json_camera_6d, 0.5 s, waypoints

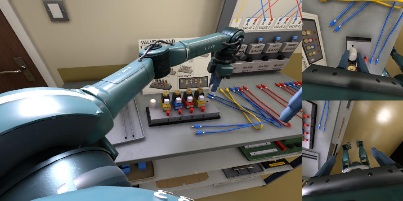R 264 50 173, 0 77 64, 70 46 -55, 110. L 282 -62 584, 0 77 64, -2 64 -77, 24. Base. Head 46 40. Camera 1355, 0 -77 -64
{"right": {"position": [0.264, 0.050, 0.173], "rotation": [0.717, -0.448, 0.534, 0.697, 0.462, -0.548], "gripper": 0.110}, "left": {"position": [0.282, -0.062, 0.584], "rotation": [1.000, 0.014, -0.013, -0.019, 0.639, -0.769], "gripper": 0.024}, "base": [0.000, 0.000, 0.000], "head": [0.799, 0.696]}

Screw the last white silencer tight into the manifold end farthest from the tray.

{"right": {"position": [0.264, 0.050, 0.173], "rotation": [0.717, -0.448, 0.534, 0.697, 0.462, -0.548], "gripper": 0.110}, "left": {"position": [0.282, -0.035, 0.606], "rotation": [1.000, 0.014, -0.014, -0.020, 0.640, -0.768], "gripper": 0.000}, "base": [0.000, 0.000, 0.000], "head": [0.797, 0.696]}
